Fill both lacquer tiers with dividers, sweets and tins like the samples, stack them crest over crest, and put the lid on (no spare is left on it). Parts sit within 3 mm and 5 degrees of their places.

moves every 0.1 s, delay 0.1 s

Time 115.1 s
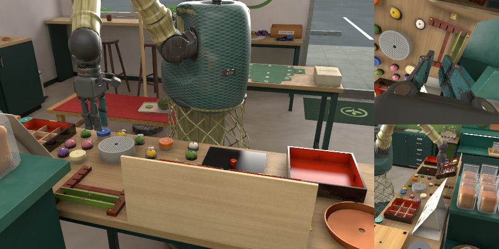C524 R429597471500600500472500404022e425461562

hold
hold
hold
R500500502
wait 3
R500504497e505501493
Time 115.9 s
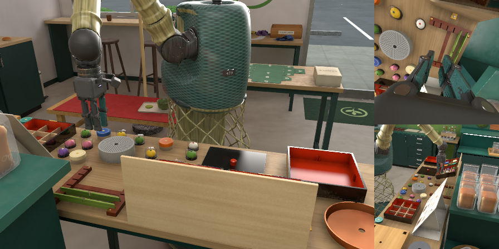C524 R429597471500600500472500404022e425461562

R498509493e510502485
R496519487e511507475
R494528480e504515468
R491538473
R489545468
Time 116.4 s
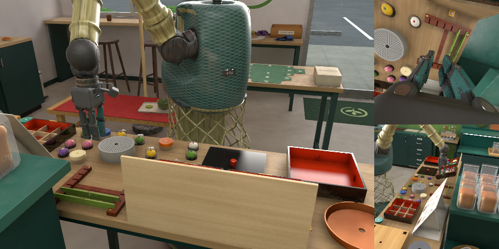C524 R427607464500600500472500404022e427467548

R489548466
R490547466
R491543469
R493536474
R495524483
